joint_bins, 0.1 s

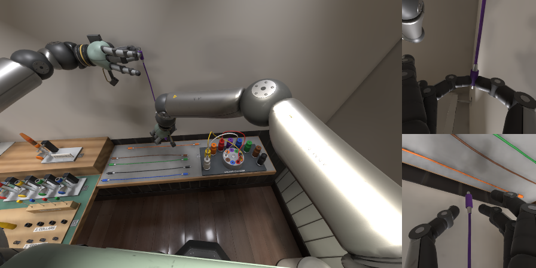R joints 100 -17 -115 65 -49 -2 47, 611 238 989, 39 29 -87, -64 77 -3, 30, tips 0 -25 145, 23 41 147, 0 23 147, -23 41 147. L joints 92 70 -80 89 -12 62 1, 604 242 1372, 17 -99 0, 99 17 0, 4, tips 0 18 130, 23 -87 141, 0 -3 133, -23 -77 145. Torso joints 787. Base. Camera 136 10 1514, 69 6 -72, 8 -100 0

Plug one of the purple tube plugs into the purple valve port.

128 129 128 129 128 128 128 60 128 128 128 128 128 128 128 128 128 128 128 128 128 128 128 128 128 128 128 0 128 128 128 128 128 128 128 128 128 128 128 128 128 128 128 128
